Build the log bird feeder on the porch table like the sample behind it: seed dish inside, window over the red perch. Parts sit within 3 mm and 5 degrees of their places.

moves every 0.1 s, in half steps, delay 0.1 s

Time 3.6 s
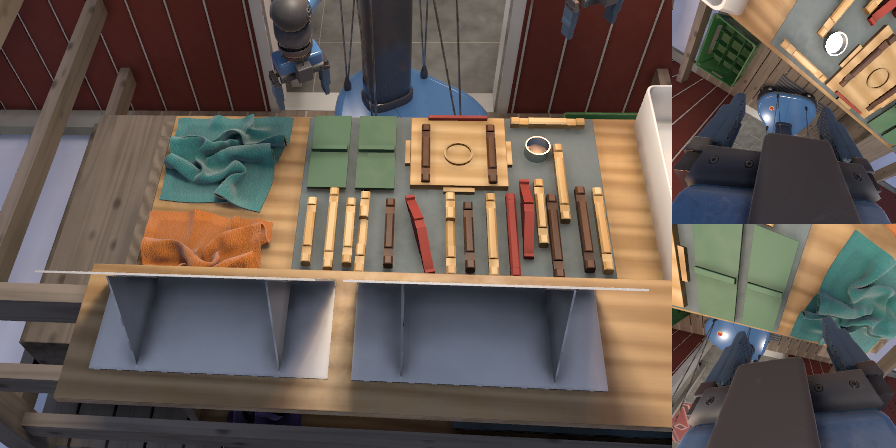C555 R454790535500600500408500461094e468752611 L606771557500600500408500461094e588736631

hold
B501500499
B504501497
R500500500 L500500500 B507502493
B510503489
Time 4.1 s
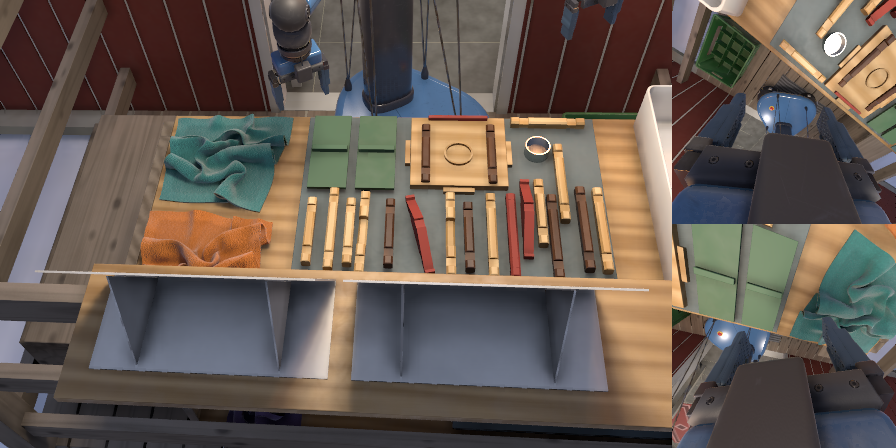C555 R453790535500600500408500462094e468752610 L606770555500600500408500462094e589736629

B514503486
B518504483
B521505480
B523505478
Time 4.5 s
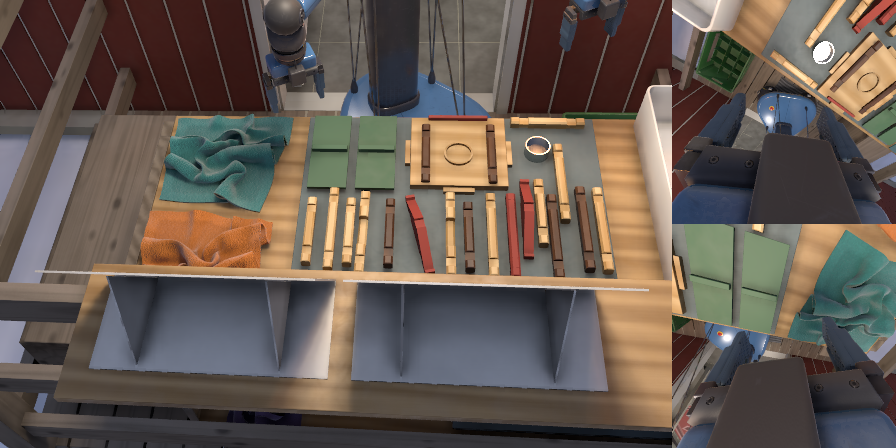C555 R450790532500600500406500467094e468752606 L603771544500600500406500467094e590736619

B525505475
B527506473
B530507471
B531507470
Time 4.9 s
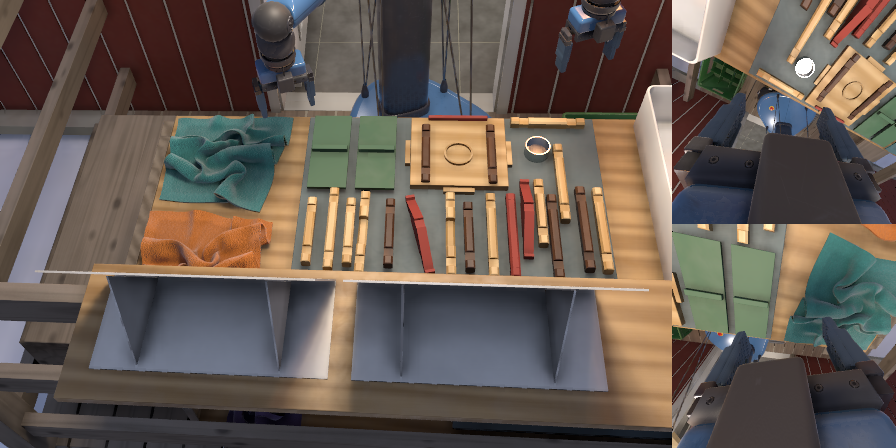C555 R444790528500600500403500475094e469752600 L598770527500600500403500475094e591736603

B532507468
B533507467
B534507467
B533507468
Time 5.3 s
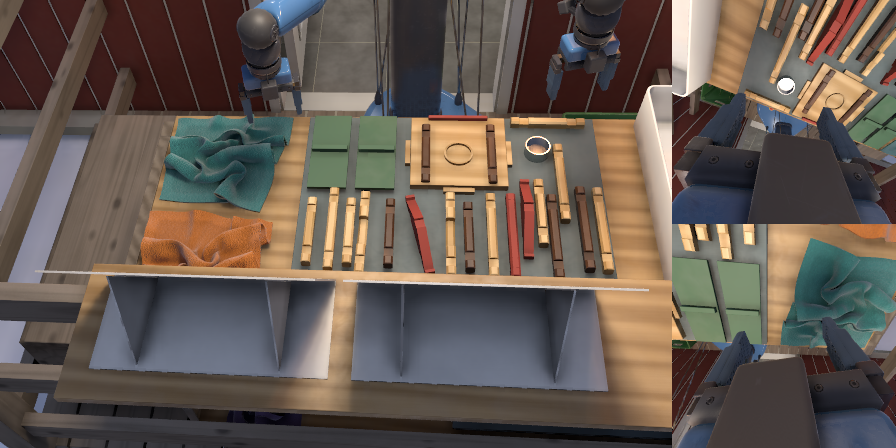C555 R437790523500600500401500484094e469752593 L590771507500600500401500484094e591736583

B533507468
B532507468
B531507469
B529506471
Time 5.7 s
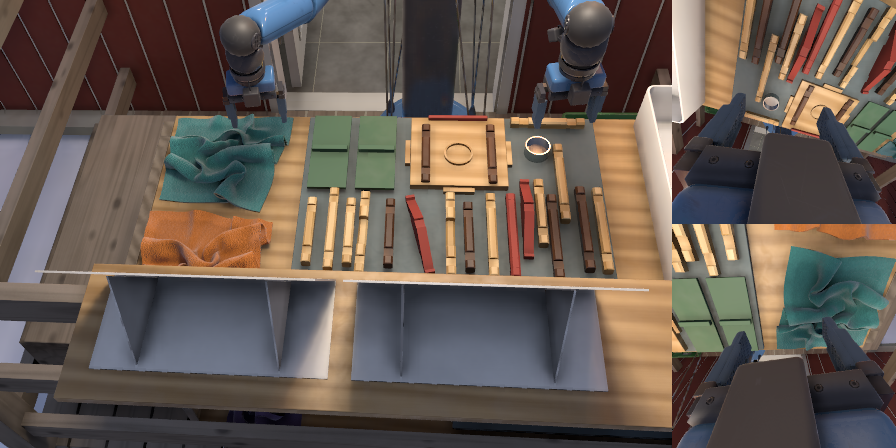C555 R429790519500600500400500494094e468752586 L580771488500600500400500494094e588736564

B528506473
B526506475
B523505477
B520504480
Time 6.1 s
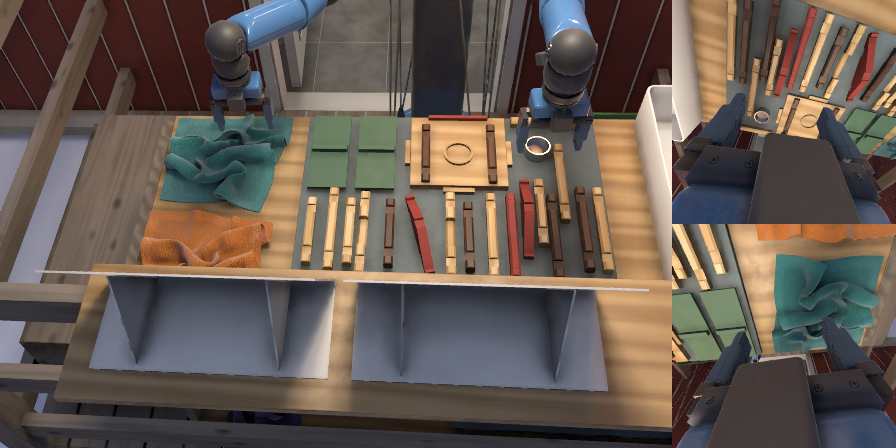C555 R423790517500600500400500502094e466752581 L571771474500600500400500502094e585736549

B517504483
B515504486
B511503489
B507502493
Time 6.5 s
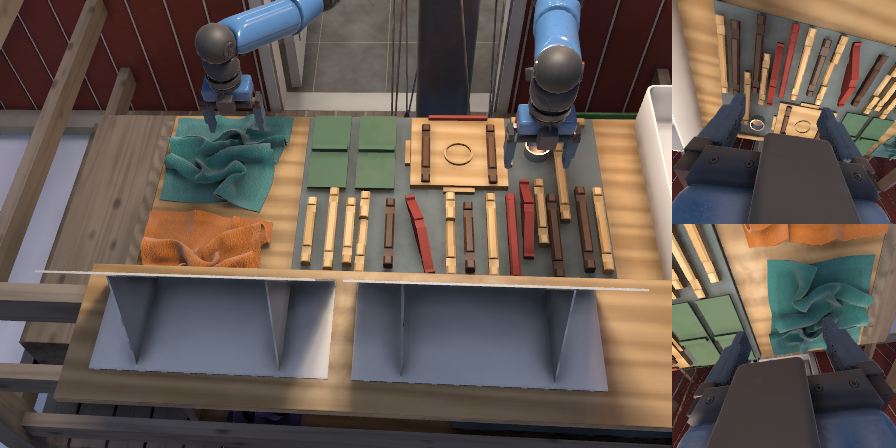C555 R419790516500600500400500507094e466752577 L565771466500600500400500507094e582736541

B504501496
hold
hold
hold
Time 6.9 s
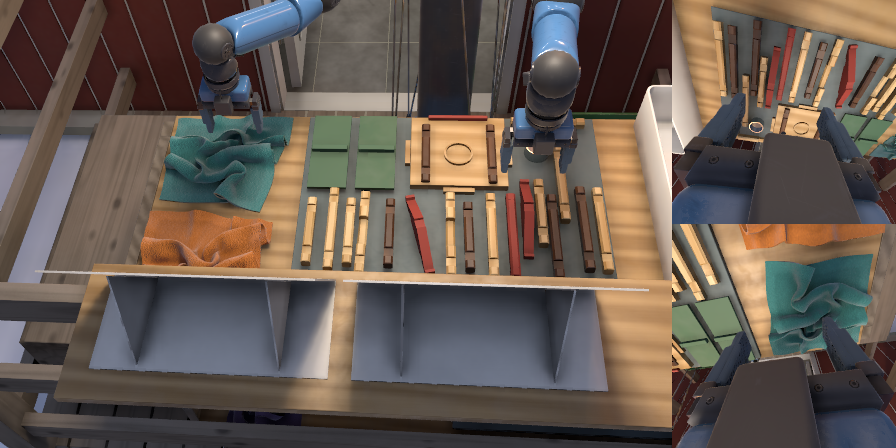C555 R418790516500600500400500507094e465752577 L564771465500600500400500507094e582736539

hold
hold
hold
L508510501498500501460
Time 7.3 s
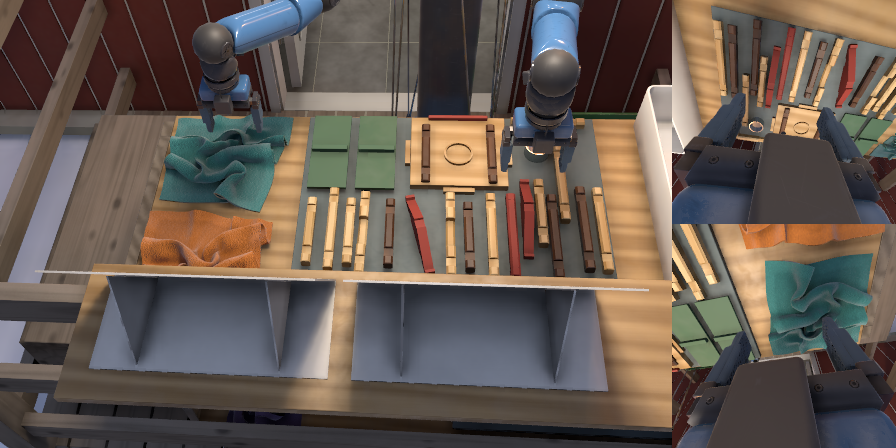C555 R418790516500600500400500507094e465752577 L564771465500600500400500507094e582736539

L518524507496500501460
L532546513493500500460
L548566517490500500500
L559582518490500500500
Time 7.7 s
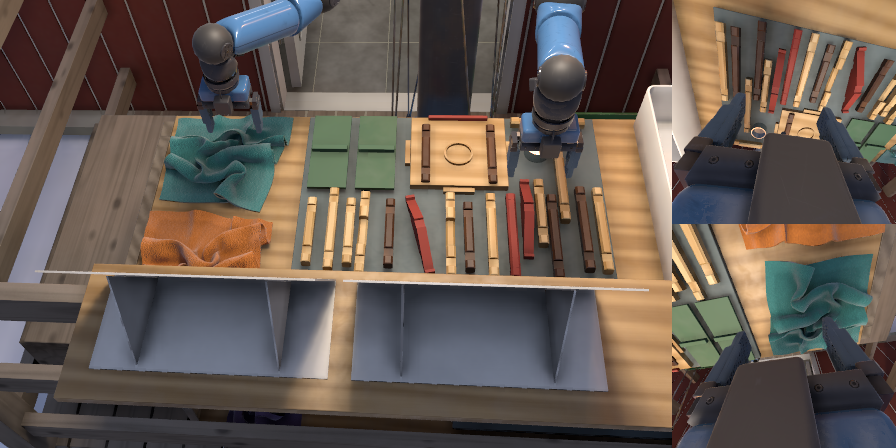C555 R418790516500600500400500507094e465752577 L571781467500600495400500508081e586742546

L566592520488500501460
L569596521486500501460
L567596522486500501472
L567596522486500501500
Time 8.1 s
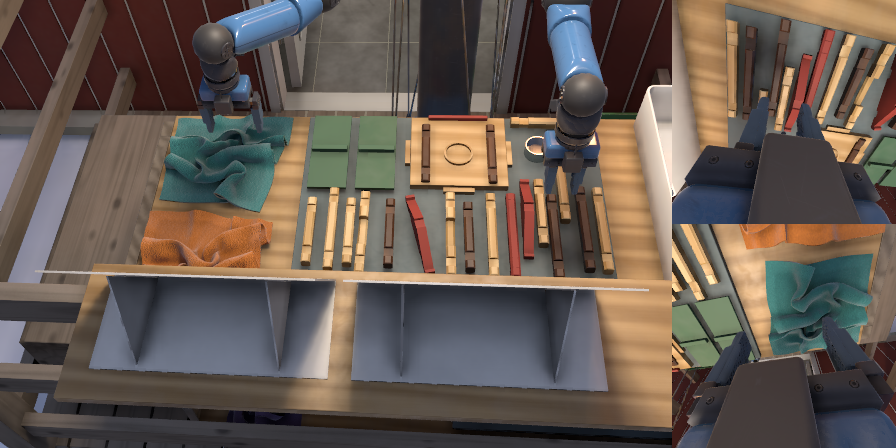C555 R419790516500600500400500507094e465752577 L586802472499599486400500507025e593751560

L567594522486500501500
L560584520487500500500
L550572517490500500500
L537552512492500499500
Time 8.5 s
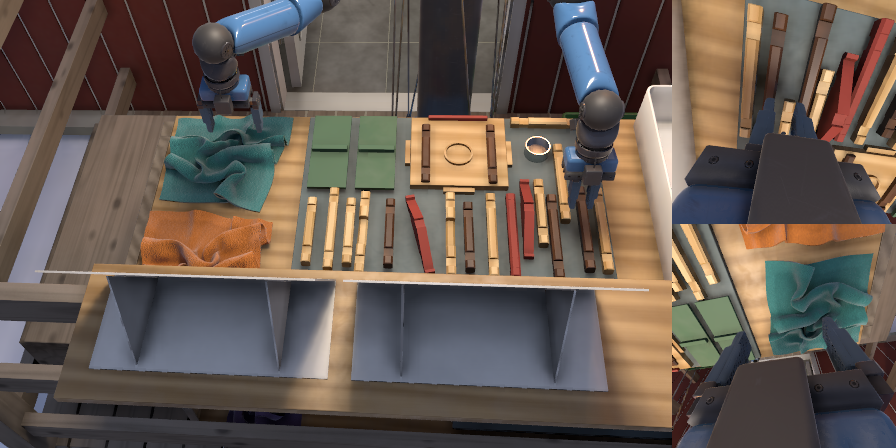C555 R418790516500600500400500507094e465752577 L599821476498597477400500508025e598755569

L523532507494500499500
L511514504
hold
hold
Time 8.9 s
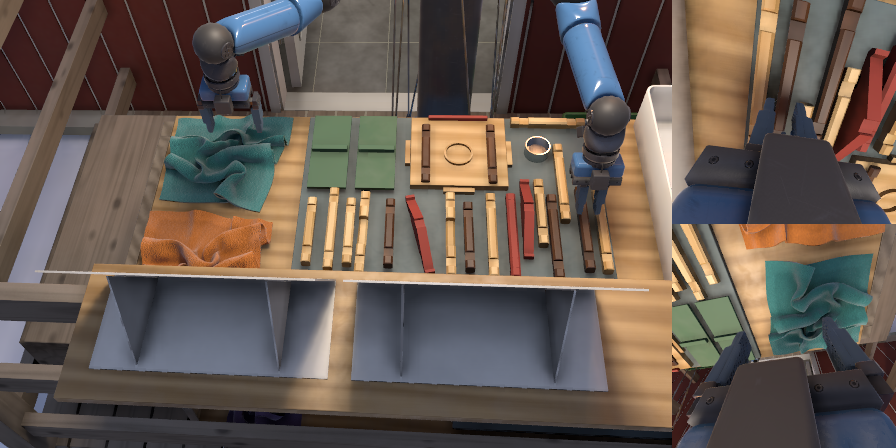C555 R418790516500600500400500507094e465752577 L602825477498597474400500508025e598756571

hold
hold
L498498487500500500507
L493498470
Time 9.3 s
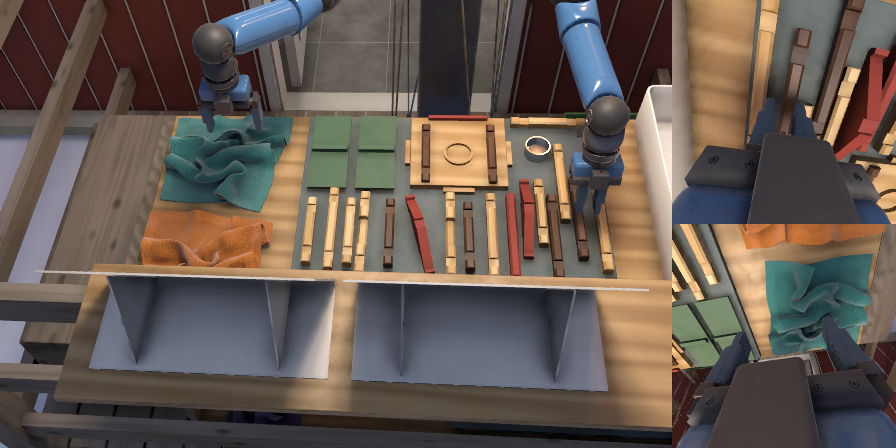C555 R418790516500600500400500507094e465752577 L602825476498597474400500508025e598755570

L489500456498498501500
L486506445
L487516447
L491526459
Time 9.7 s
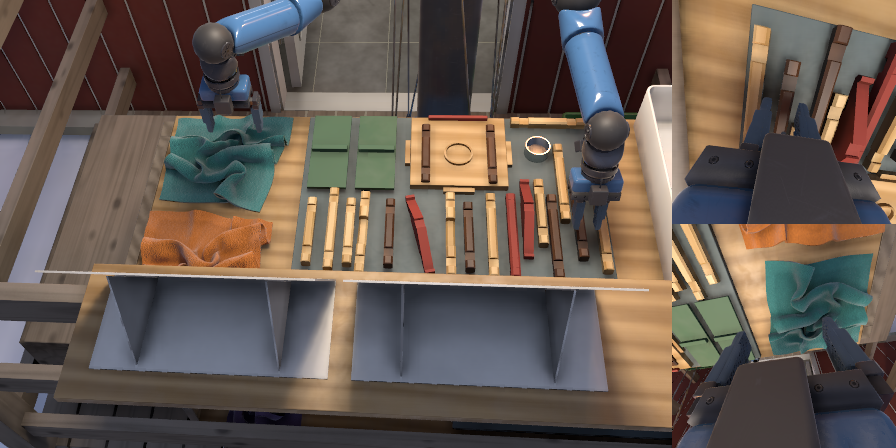C555 R418790516500600500400500507094e465752577 L599827465498597474400500507032e598750558

L495532476
L497534492
L498526501
L500516503500500500468
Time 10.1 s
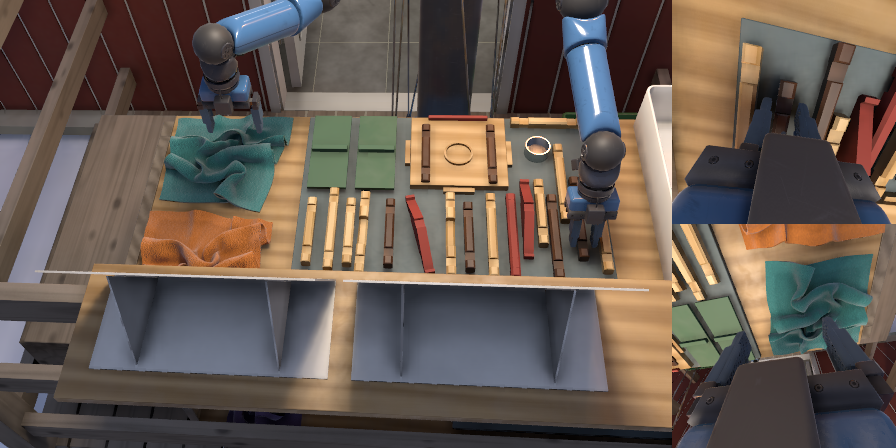C555 R418790516500600500400500507094e465752577 L598834462498597474400500507032e598746551

hold
L500502500
hold
hold
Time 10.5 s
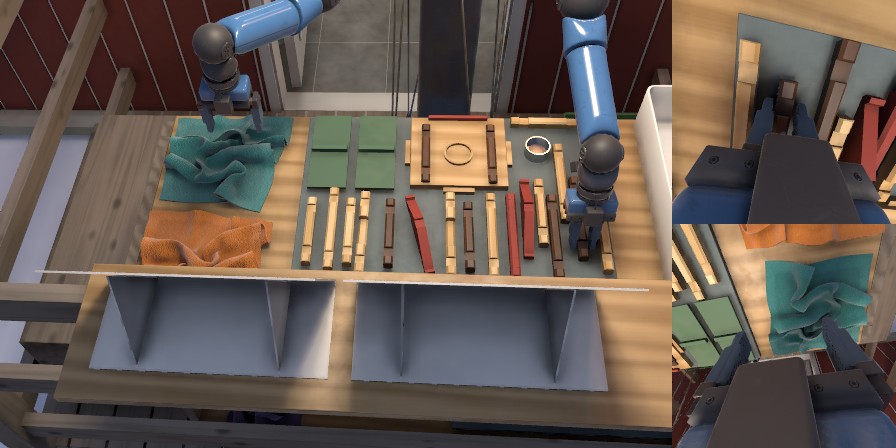C555 R418790516500600500400500507094e465752577 L598835462498597474400500507020e598746551

hold
L501498502
L501490502
L500480500
L496464505500502500500
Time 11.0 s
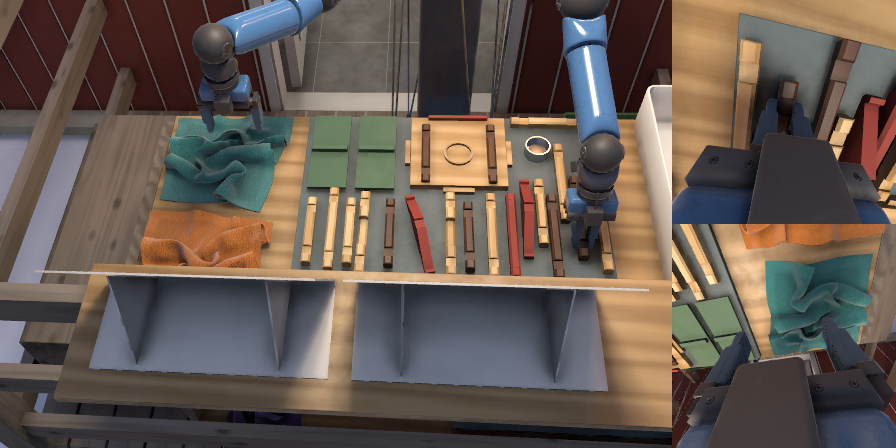C555 R418790516500600500400500507094e465752577 L598834462498597474400500507019e598747552

L488452514500508500500
L474448532500520500500
L461448552500532500500
L446454571500544500500
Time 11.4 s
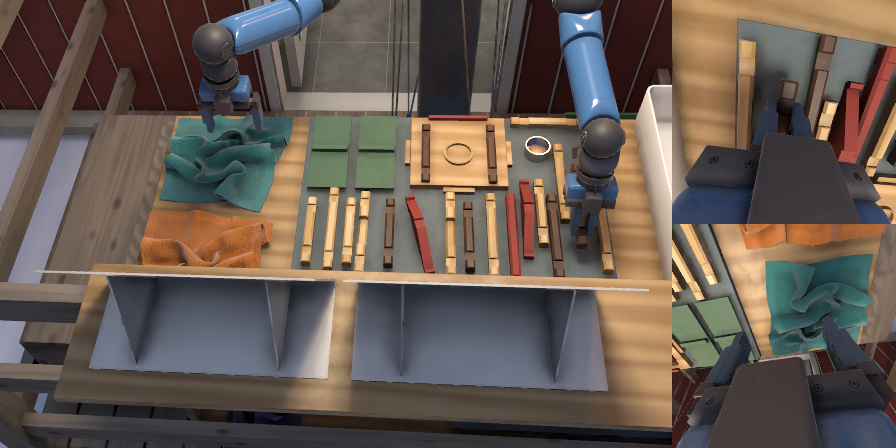C555 R418790516500600500400500507094e465752577 L594824467495596474402500517019e597753563

L434458585500554500500
L429462592502558499500
L427466593503558500500
L429476594501558502500
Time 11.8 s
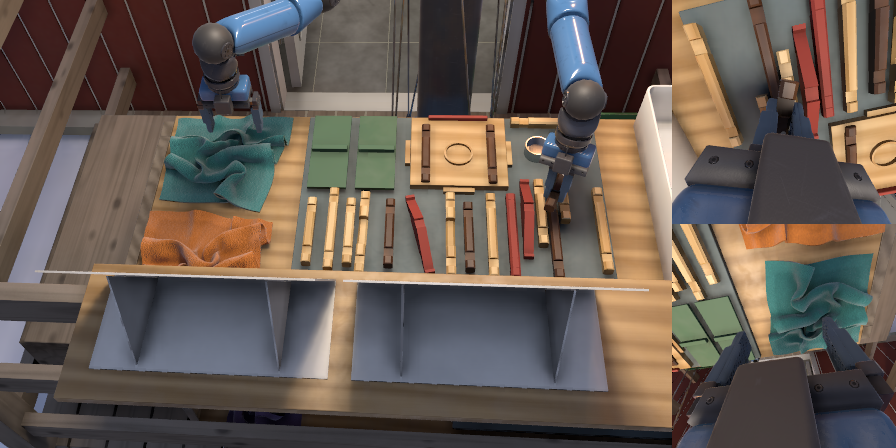C555 R418790516500600500400500507094e465752577 L580814486486596478416501555019e595758581

L431488598501558502500
L432504599500558500500
L435516602500558500500
L437526603501558502500
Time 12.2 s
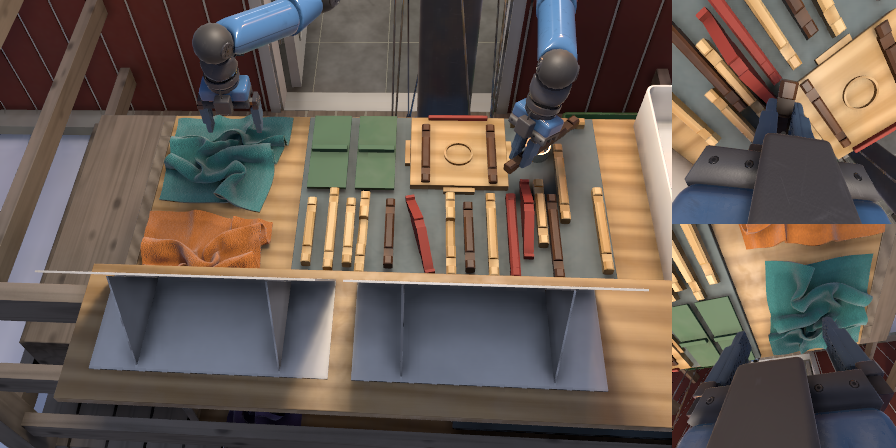C555 R418790516500600500400500507094e465752577 L565813507478597485448501585019e596760596

L439534602501558502500
L441536598500556500500
L446536591502552499500
L457534573501542502500
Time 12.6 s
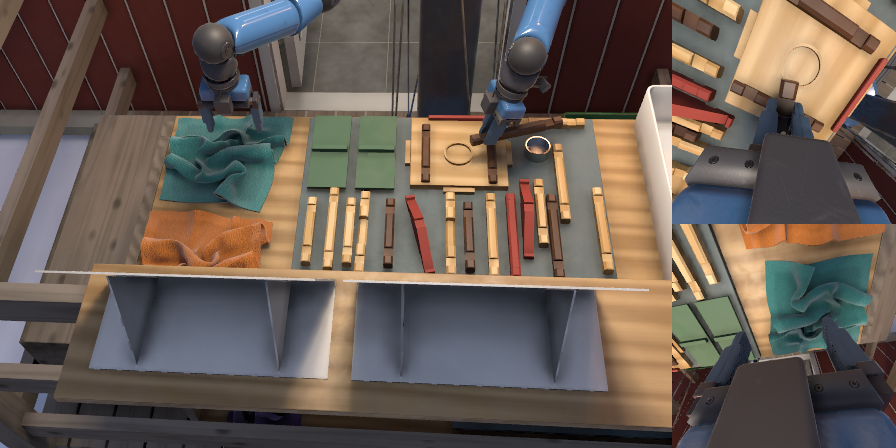C555 R418790516500600500400500507094e465752577 L551820529475597496488501599019e599760605

L470532553501530502500
L483524530500516500500
L494516512500506500500
L498508504
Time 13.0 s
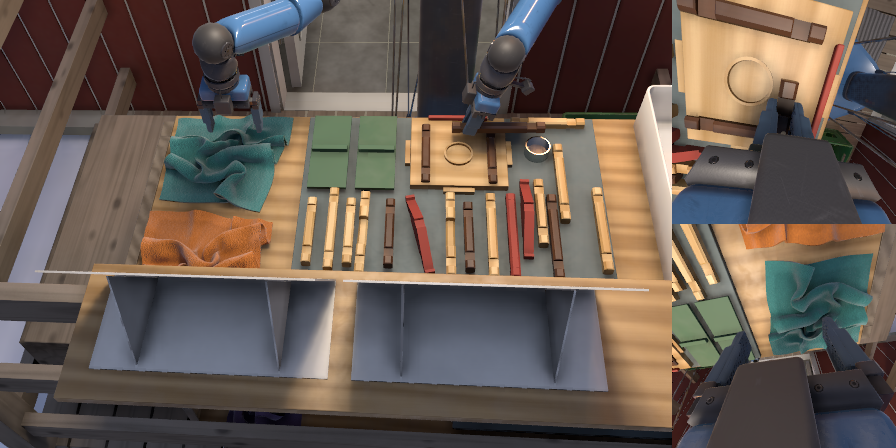C555 R418790516500600500400500507094e465752577 L546826539474597501507501600019e601760607

hold
L500500500
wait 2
L500502500
L502504499
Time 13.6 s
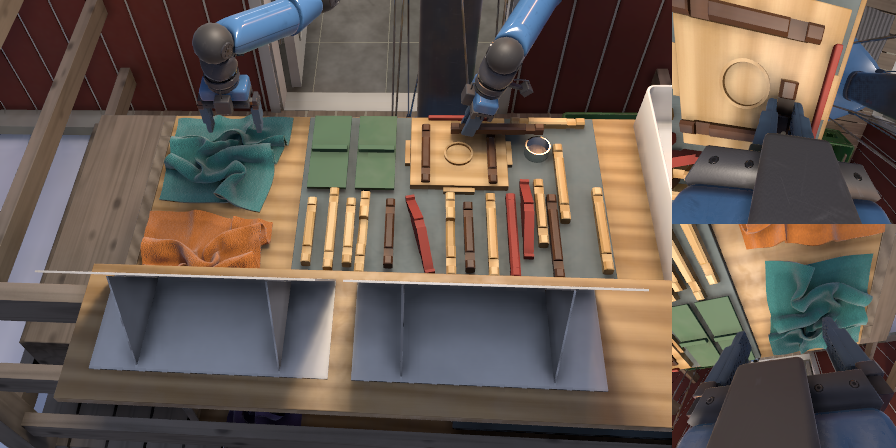C555 R418790516500600500400500507094e465752577 L545827539474597501507501600019e601760607

L502508499
L500512500502500499500
L500514500
L500512500
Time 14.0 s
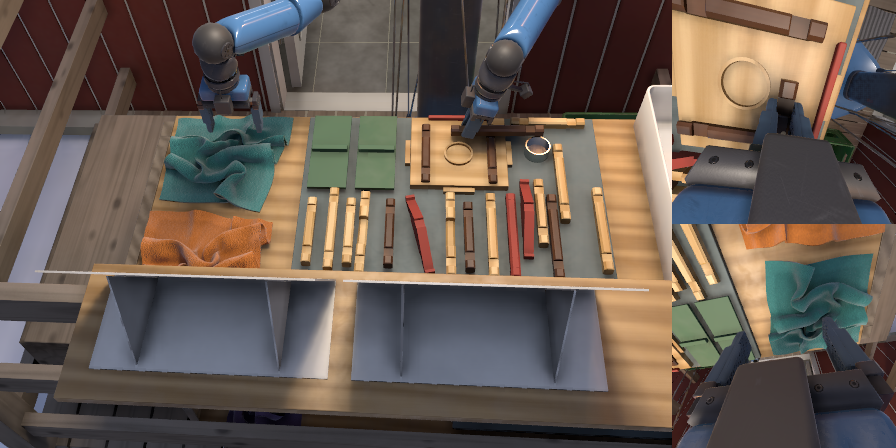C555 R418790516500600500400500507094e465752577 L546829539475597502507500600019e600760606

L500508500
L500506500
hold
hold
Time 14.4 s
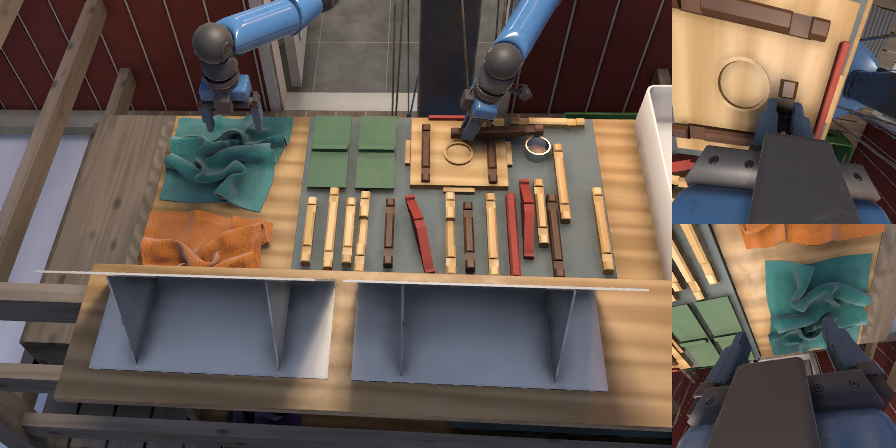C555 R418790516500600500400500507094e465751577 L546830539475597502507500600019e600760606

L500500500
L500496500
L500490500
L501484502
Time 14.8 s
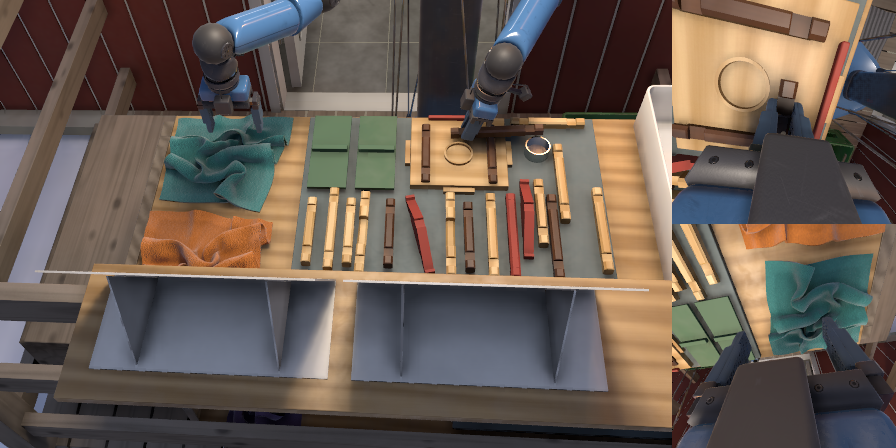C555 R418790516500600500400500507094e465752577 L546829539474597502507500600019e600760606

L501484502
L501488502
L500494500
hold
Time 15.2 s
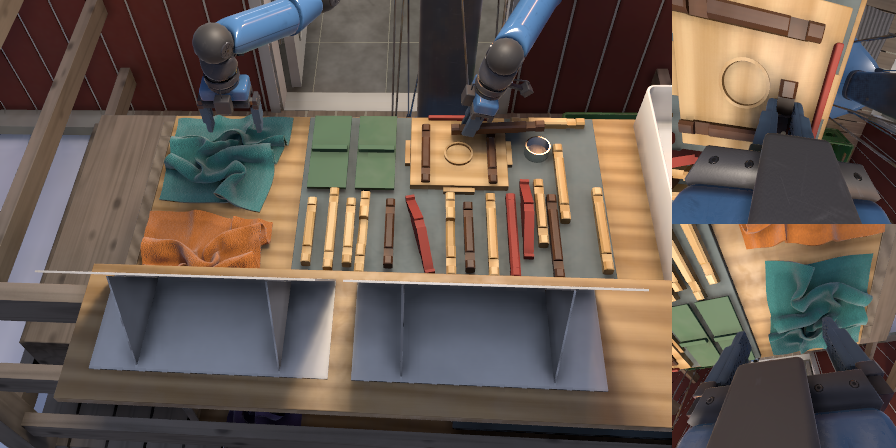C555 R418790516500600500400500507094e465752577 L546827539474597502507500600019e601760607

hold
L500498500500500503500
L497498500499500506500
L497498500500502507500
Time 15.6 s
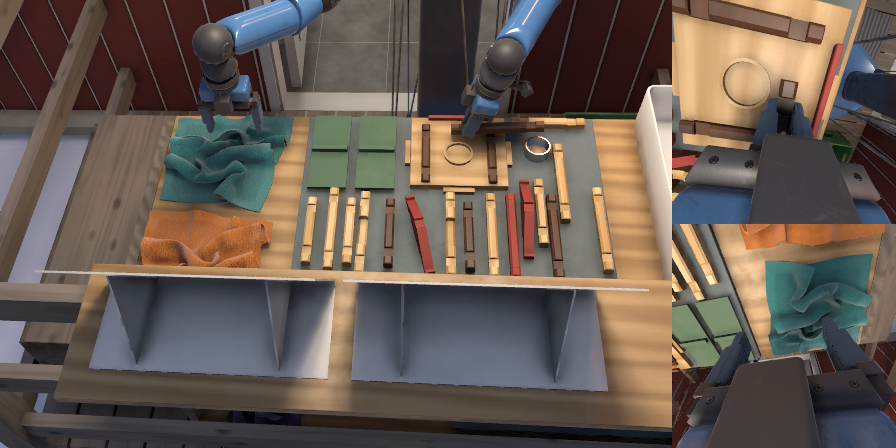C555 R418790516500600500400500507094e465752577 L545827539472596502507500600019e601760607

L498498501500502507500
hold
hold
hold
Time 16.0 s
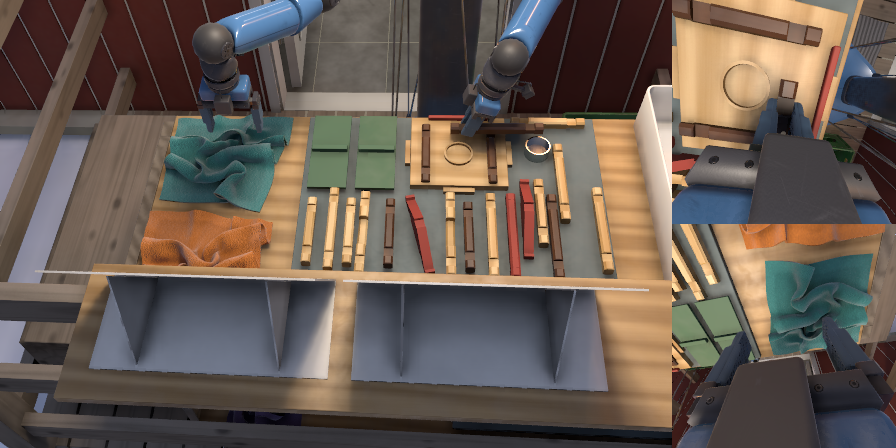C555 R418790516500600500400500507094e465752577 L545827539469595502508500600019e601760608

L500502500
L500506500
L500510500
L500512500501498502500
L500514500
